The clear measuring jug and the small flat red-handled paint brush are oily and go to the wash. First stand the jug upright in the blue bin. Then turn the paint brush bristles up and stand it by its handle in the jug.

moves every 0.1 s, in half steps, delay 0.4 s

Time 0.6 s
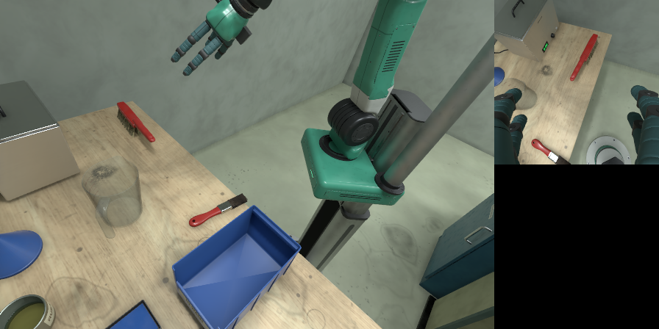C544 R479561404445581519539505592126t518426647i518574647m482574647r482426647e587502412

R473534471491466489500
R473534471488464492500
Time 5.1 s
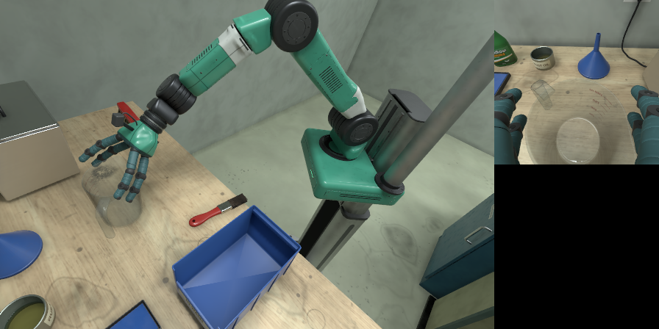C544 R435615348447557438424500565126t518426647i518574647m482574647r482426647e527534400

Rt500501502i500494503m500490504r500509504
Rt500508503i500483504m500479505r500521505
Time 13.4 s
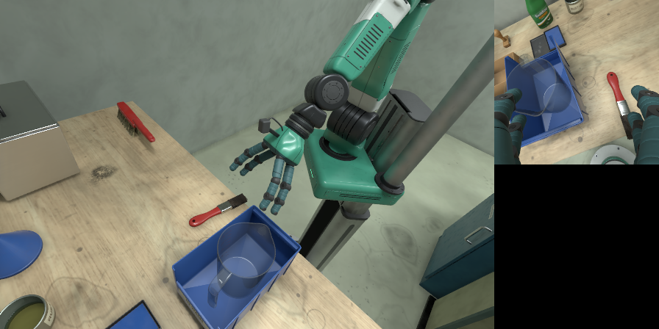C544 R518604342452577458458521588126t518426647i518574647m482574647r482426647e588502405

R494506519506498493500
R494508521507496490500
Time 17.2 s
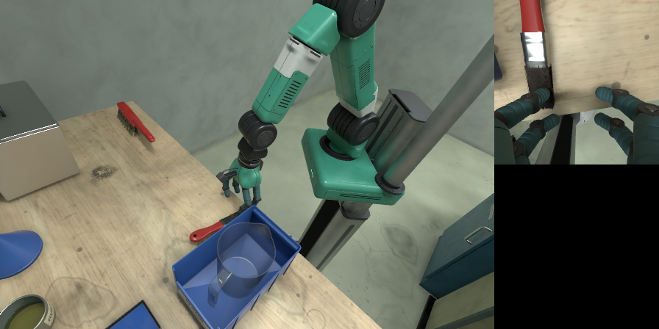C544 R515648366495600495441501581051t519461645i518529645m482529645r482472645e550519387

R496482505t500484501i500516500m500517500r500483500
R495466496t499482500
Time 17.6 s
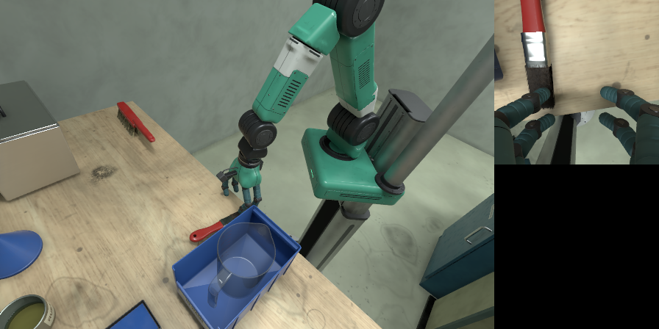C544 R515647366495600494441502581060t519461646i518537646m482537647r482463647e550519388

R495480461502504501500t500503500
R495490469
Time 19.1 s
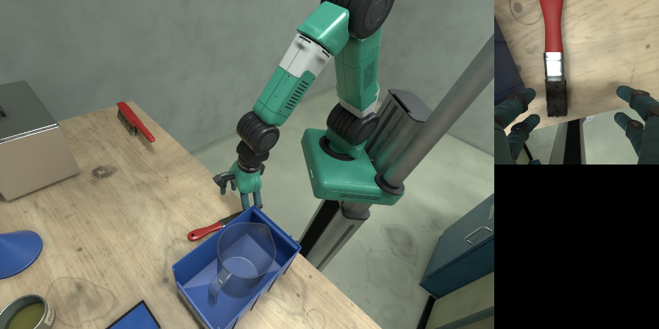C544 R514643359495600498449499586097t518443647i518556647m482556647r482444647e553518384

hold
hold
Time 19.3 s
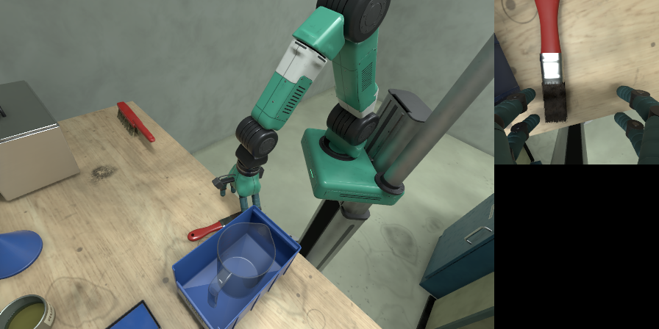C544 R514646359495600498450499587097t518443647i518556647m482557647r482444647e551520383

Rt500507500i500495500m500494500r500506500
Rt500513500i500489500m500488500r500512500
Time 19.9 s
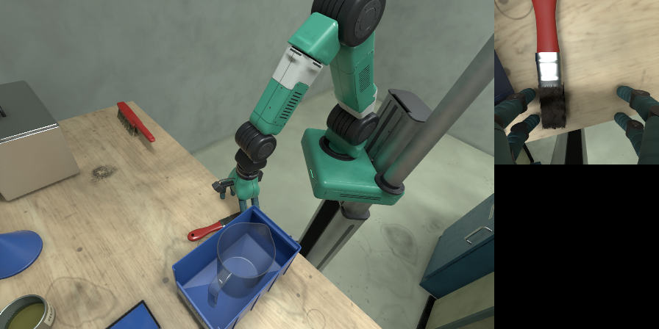C544 R514649359495600498450500587096t518444647i518556647m482556647r482444646e549521382

Rt500505499i500488499m500488500r500512500
Rt500507499i500488499m500488500r500512500
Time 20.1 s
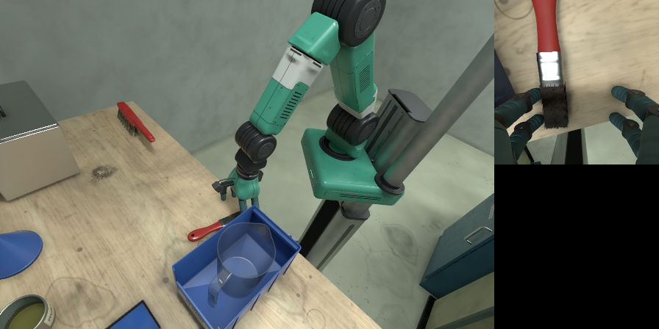C544 R514649359495600498450500587078t518454647i518548647m482548647r482451646e549521382

Rt500511500i500488500m500488500r500512500
Rt500512500i500489500m500488500r500512500
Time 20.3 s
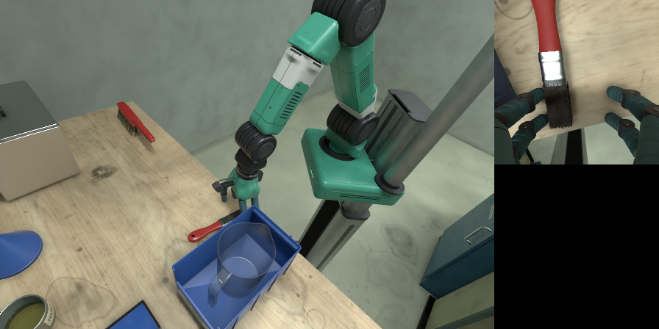C544 R514649359495600498450500587071t518456647i518542647m482542647r482457646e549521382

Rt500512500i500489500m500488500r500512500
Rt500512500i500494500m500493500r500511500
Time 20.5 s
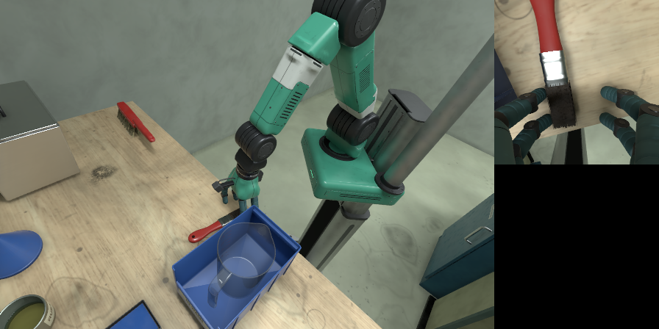C544 R514649359495600498450500587061t518458647i518535647m482535647r482464646e549521382

Rt500499500i500496500m500499500r500505500
Rt500499500m500498500r500501500
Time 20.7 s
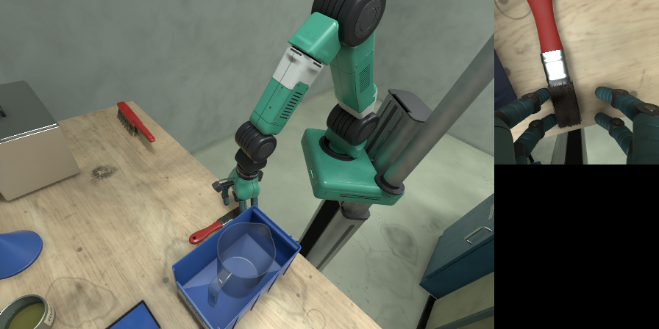C544 R514649359495600498450500587049t518463646i518528646m482529647r482470646e549521382

Rt500505498i500491497m500489497r500509497
Rt500515496i500483493m500480493r500518493
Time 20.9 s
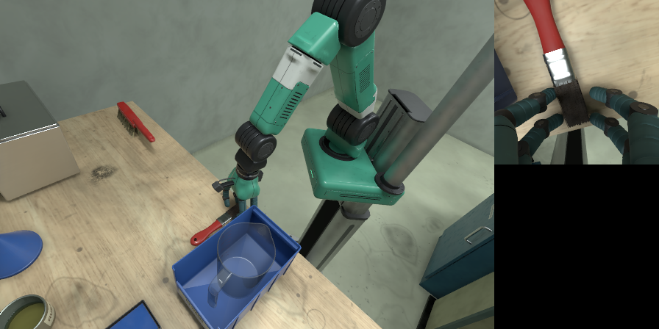C544 R514649359495600498450500587035t518471647i518522646m482523647r482477646e549521382

Rt500518494i500477490m500473489r500525489
Rm500475489
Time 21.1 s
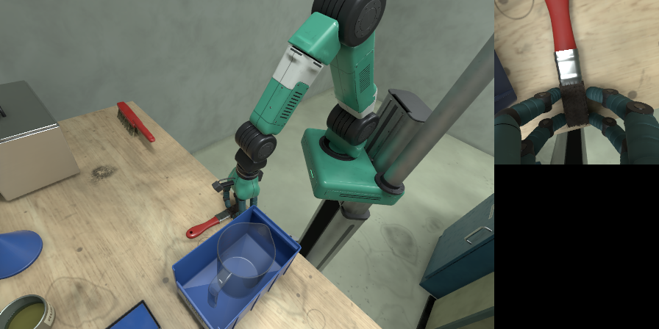C544 R514649359495600498450499587028t518476647i518519646m482522647r482481647e549521382

Ri500480491
hold
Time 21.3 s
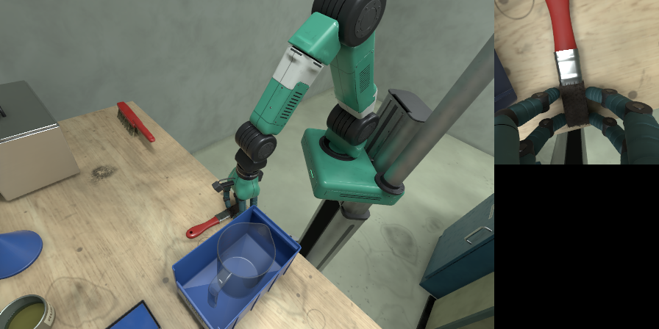C544 R514649359495600498450499587027t518474646i518517646m482521647r482481647e549521382

hold
hold
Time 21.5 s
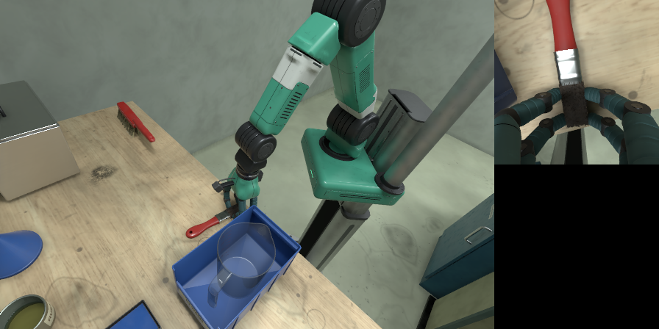C544 R514649359495600498450499587022t518477646i518515645m482519646r482481646e549521382

R500478500
R501454498499502498500
R501432496498506493500
R499424496498512487500
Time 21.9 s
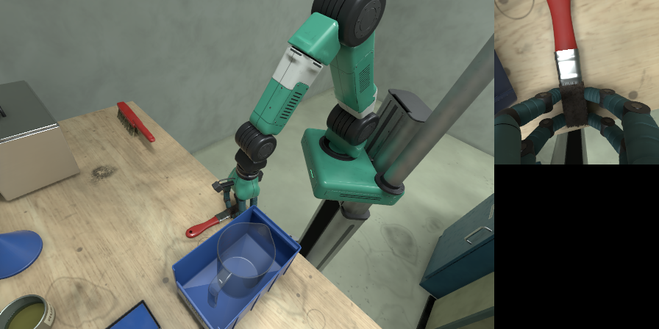C544 R514649359495600498450500587022t518477646i518515645m482519646r482481646e549521382

R496418493496520480500
R497416489493524473500
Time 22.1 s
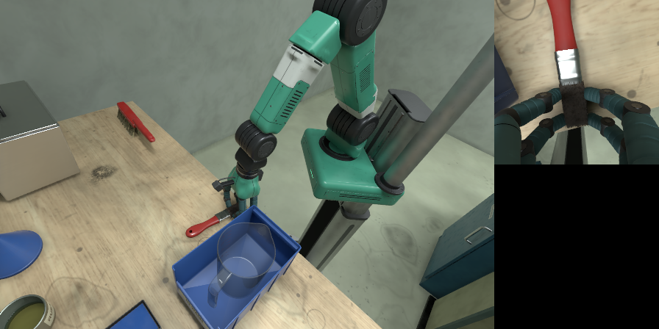C544 R514648359495600498450500587022t518477646i518515645m482519646r482481646e550521382

R498418485494526471500
R499422483495526469500
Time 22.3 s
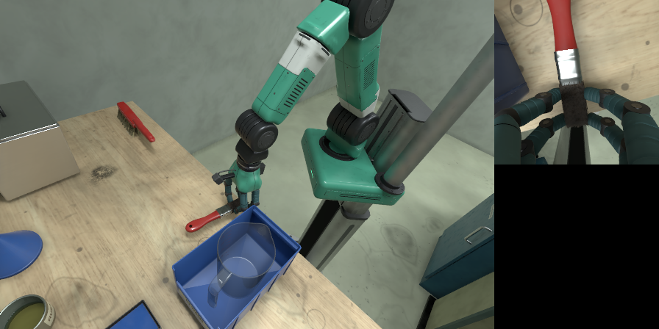C544 R515640359498600497453502588022t518477646i518515645m482519646r482481646e553518385

R499426481495526469500
R499430481495526469500
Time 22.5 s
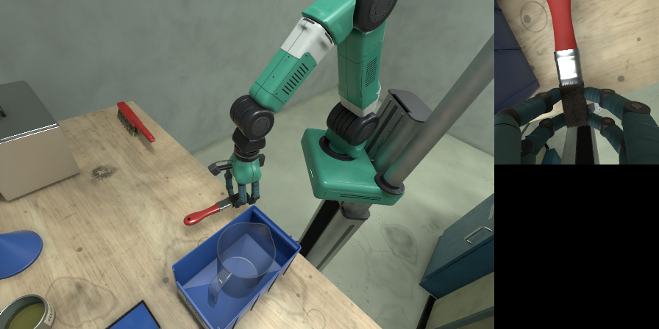C544 R514632358505600495460506591022t518477646i518515645m482519646r482481646e556515388

R499434481495528469500
R500436479495528469500
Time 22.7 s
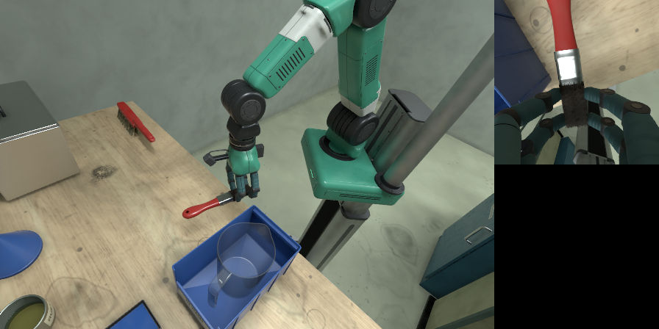C544 R515623356515599493469512594022t518477646i518515645m482519646r482481646e556514390

R501436477494528471500
R501440475494526471500
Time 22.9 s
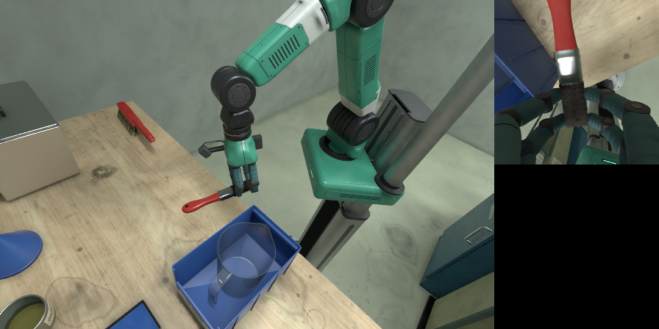C544 R515616354524596489479516596022t518477646i518515645m482519646r482481646e556514391

R502442471494526471500
R502444471493526469500
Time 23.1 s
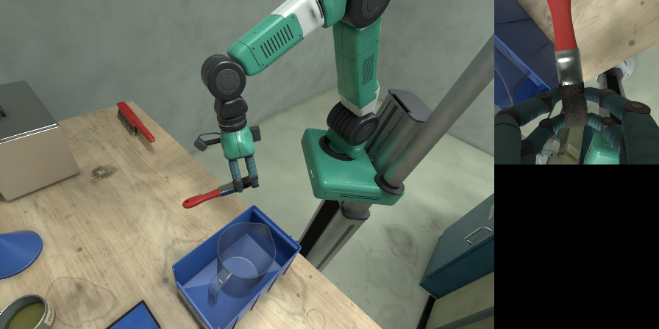C544 R515609352533593485490520598022t518477646i518515645m482519646r482481646e554515392

R503444468493526469500
R504446466495526469500
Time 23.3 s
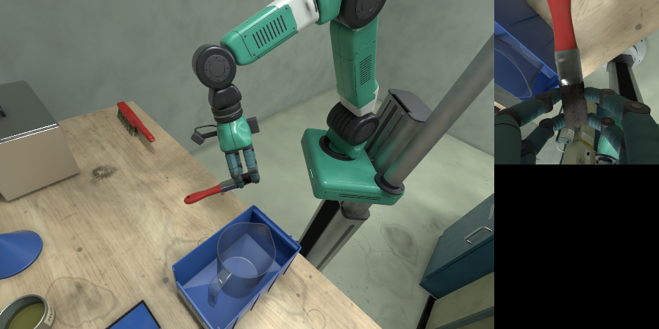C544 R515603350540589480501522598022t518477646i518515645m482519646r482481646e552516392

R503450461494526471500
R504452459494526471500
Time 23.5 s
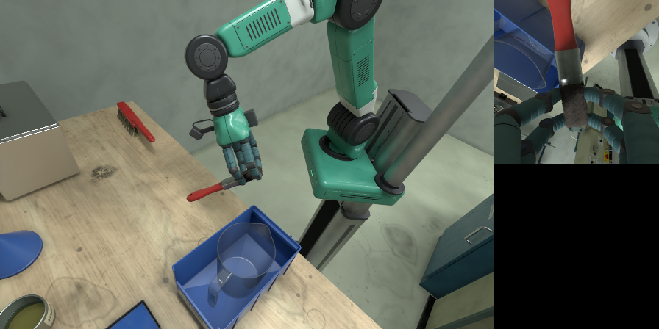C544 R516597346547584474512523597022t518477646i518515645m482519646r482481646e551517393

R506456454494528471500
R505458449495528469500
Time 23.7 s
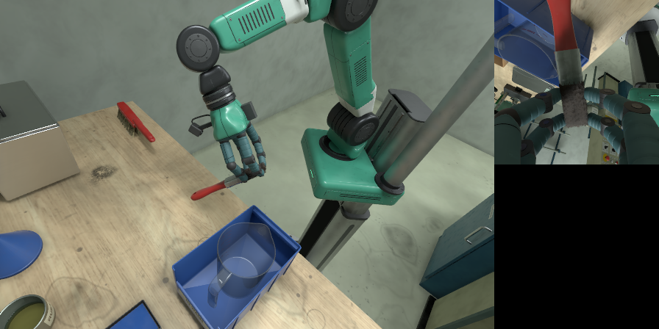C544 R516591343554578468523523594022t518477646i518515645m482519646r482481646e549518393

R507462442493528469500
R508466440492526470500
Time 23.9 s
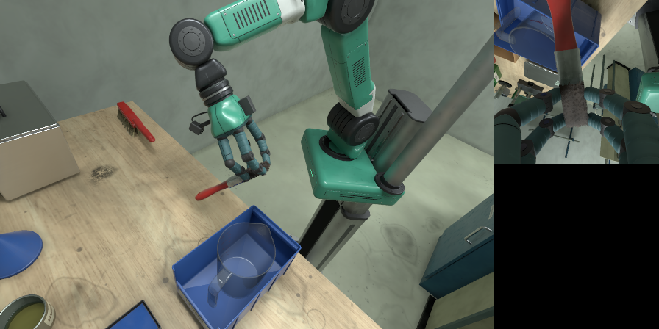C544 R517586339558572461534522591022t518477646i518515645m482519646r482481646e547519392

R509472434494526471500
R509478428494526471500
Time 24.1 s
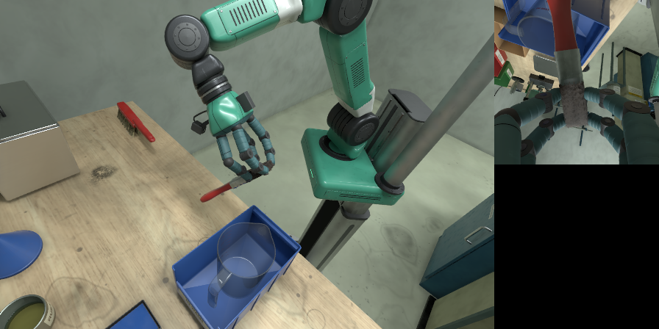C544 R518581334561565455545519587022t518477646i518515645m482519646r482481646e546520392

R510486426494526471500
R508492431495522475500
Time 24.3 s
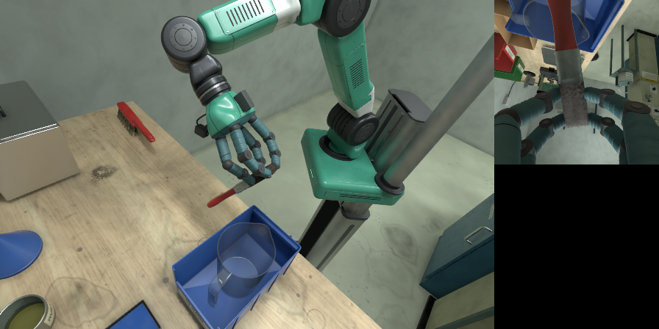C544 R518577328563558448555516582022t518477646i518515645m482519646r482481646e545520391

R508494438496520480500
R508498446496516484500
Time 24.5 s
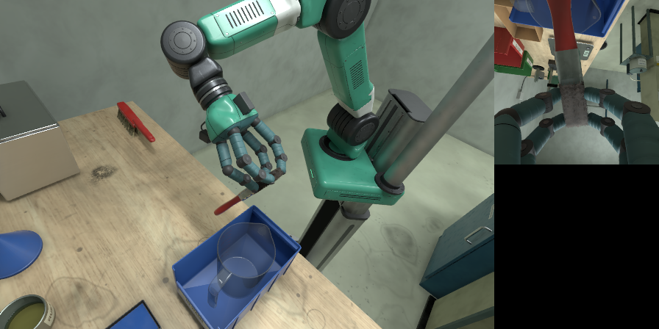C544 R519574321563550441563511577022t518477646i518515645m482519646r482481646e545521390

R505500468497510489500
R502500488499504496500
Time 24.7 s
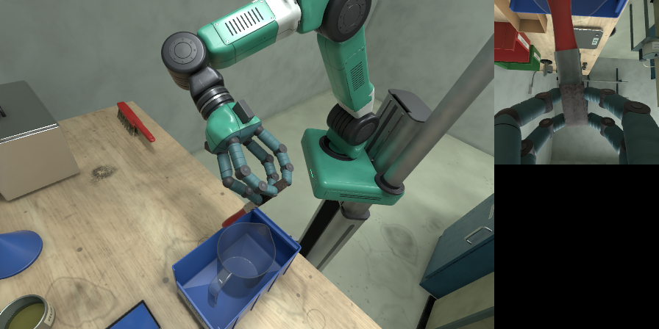C544 R520573314562543435570506571022t518477646i518515645m482519646r482481646e545522388

hold
hold
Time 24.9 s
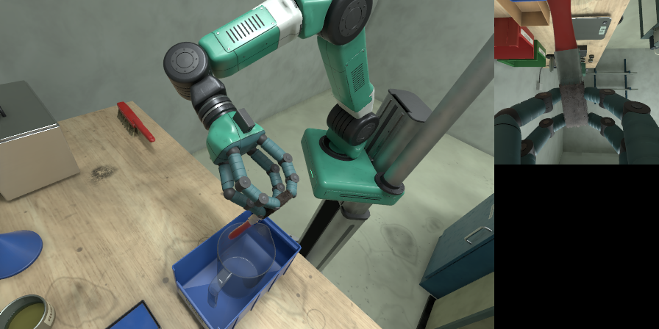C544 R521572307561538430575502566022t518477646i518515645m482519646r482481646e545523386

hold
R500524500
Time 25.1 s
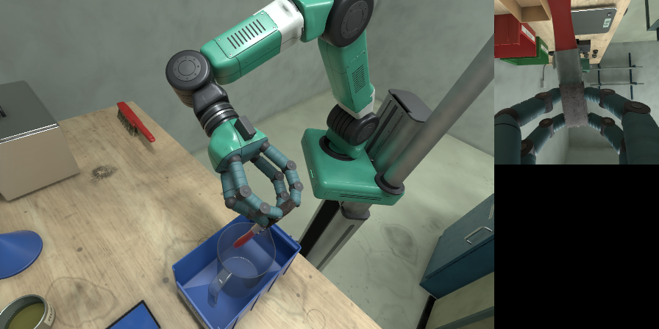C544 R522572304560536429576500564022t518477646i518515645m482519646r482481646e545523385

R501548498501500502500
R501572498503500503500
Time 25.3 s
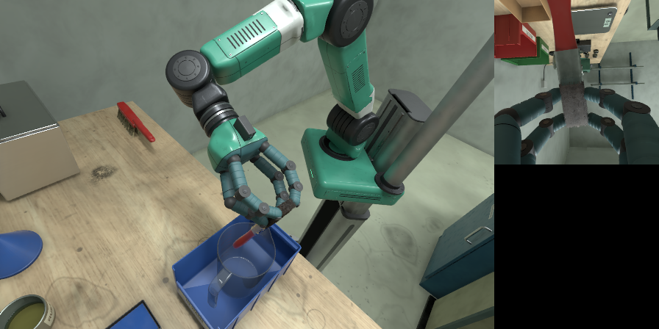C544 R521572305560536429577500564022t518477646i518515645m482519646r482481646e545523385

R501580496505500504500
R502588499
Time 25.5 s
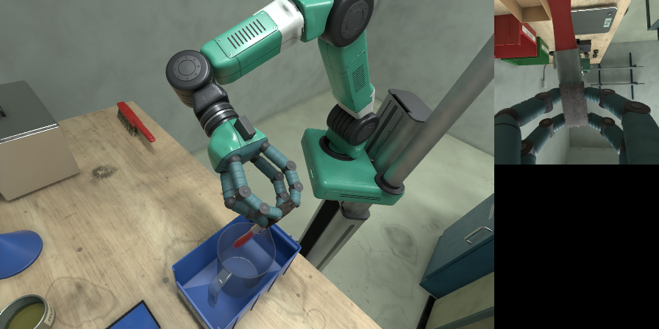C544 R521572304560536429577500564022t518477646i518515645m482519646r482481646e545523385

R502592501
R500590500
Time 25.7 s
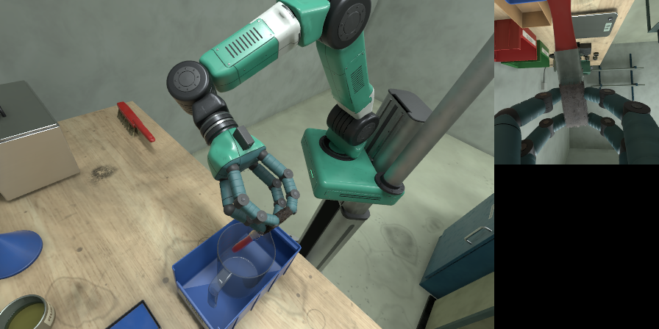C544 R521578304560537429577500564022t518477646i518515645m482519646r482481646e544524384

R500582500
R500570500
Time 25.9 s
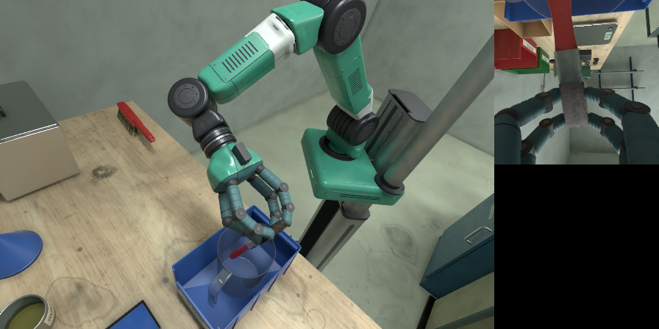C544 R522585304559538429577500564022t518477646i518515645m482519646r482481646e542526382

R500560500
R500546500
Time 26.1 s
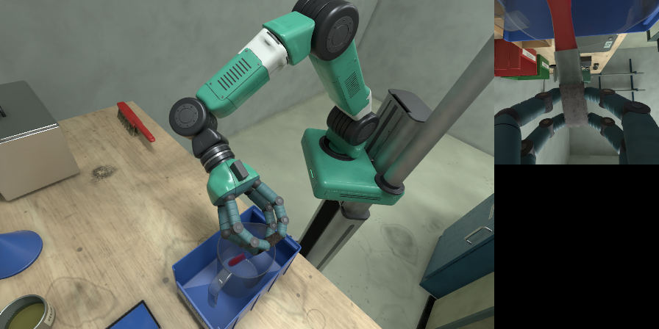C544 R522596304559539429577500564022t518477646i518515645m482519646r482481646e540529381

R500534500
R500518500
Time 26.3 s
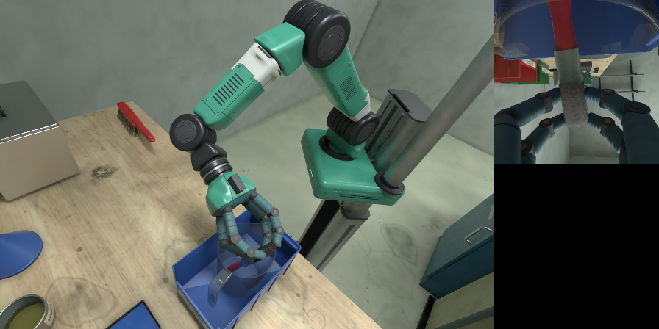C544 R522602304559539429577500564022t518477646i518515645m482519646r482481646e537532379

hold
hold
